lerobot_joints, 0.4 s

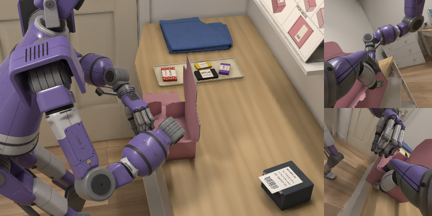R joints 41 36 -30 108 68 -77 -53, 391 -109 775, 0 0 -100, 5 100 0, 3, tips 15 42 123, 22 60 125, 4 61 123, -12 60 120. L joints 26 35 -41 126 55 -36 -23, 327 -45 838, 11 -52 -85, -41 75 -52, 26, tips 15 -26 124, 21 -67 126, 4 -67 126, -15 -72 122. Torso joints 425. Base. Camera 143 -1427 2023, 15 78 -61, 98 -18 0
{"right_j1.pos": 40.9, "right_j2.pos": 36.2, "right_j3.pos": -30.0, "right_j4.pos": 108.1, "right_j5.pos": 68.1, "right_j6.pos": -77.1, "right_j7.pos": -53.0, "right_grip.pos": 3, "right_thumb_x.pos": 15.3, "right_thumb_y.pos": 42.3, "right_thumb_z.pos": 123.5, "right_index_x.pos": 21.6, "right_index_y.pos": 60.2, "right_index_z.pos": 124.8, "right_middle_x.pos": 3.9, "right_middle_y.pos": 60.5, "right_middle_z.pos": 123.2, "right_ring_x.pos": -11.9, "right_ring_y.pos": 60.4, "right_ring_z.pos": 120.1, "left_j1.pos": 26.2, "left_j2.pos": 35.5, "left_j3.pos": -40.5, "left_j4.pos": 126.2, "left_j5.pos": 55.1, "left_j6.pos": -35.8, "left_j7.pos": -22.7, "left_grip.pos": 27, "left_thumb_x.pos": 15.0, "left_thumb_y.pos": -26.3, "left_thumb_z.pos": 124.2, "left_index_x.pos": 20.8, "left_index_y.pos": -67.2, "left_index_z.pos": 125.7, "left_middle_x.pos": 4.1, "left_middle_y.pos": -67.4, "left_middle_z.pos": 125.6, "left_ring_x.pos": -14.7, "left_ring_y.pos": -71.7, "left_ring_z.pos": 122.4, "t1.pos": 425.0, "forward.pos": 0.0, "left.pos": 0.0, "turn_left.pos": 0.0}

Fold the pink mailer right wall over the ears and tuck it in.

{"right_j1.pos": 40.7, "right_j2.pos": 36.1, "right_j3.pos": -30.1, "right_j4.pos": 107.8, "right_j5.pos": 68.1, "right_j6.pos": -77.0, "right_j7.pos": -53.2, "right_grip.pos": 0, "right_thumb_x.pos": 19.3, "right_thumb_y.pos": 75.3, "right_thumb_z.pos": 105.4, "right_index_x.pos": 20.3, "right_index_y.pos": 41.8, "right_index_z.pos": 117.1, "right_middle_x.pos": 4.7, "right_middle_y.pos": 51.6, "right_middle_z.pos": 119.3, "right_ring_x.pos": -11.5, "right_ring_y.pos": 56.1, "right_ring_z.pos": 118.5, "left_j1.pos": 41.8, "left_j2.pos": 40.7, "left_j3.pos": -41.0, "left_j4.pos": 119.0, "left_j5.pos": 75.0, "left_j6.pos": -41.8, "left_j7.pos": -37.3, "left_grip.pos": 27, "left_thumb_x.pos": 15.3, "left_thumb_y.pos": -26.4, "left_thumb_z.pos": 124.8, "left_index_x.pos": 20.8, "left_index_y.pos": -67.4, "left_index_z.pos": 125.8, "left_middle_x.pos": 4.1, "left_middle_y.pos": -67.6, "left_middle_z.pos": 125.7, "left_ring_x.pos": -12.7, "left_ring_y.pos": -68.7, "left_ring_z.pos": 121.4, "t1.pos": 425.3, "forward.pos": 0.0, "left.pos": 0.0, "turn_left.pos": 0.0}
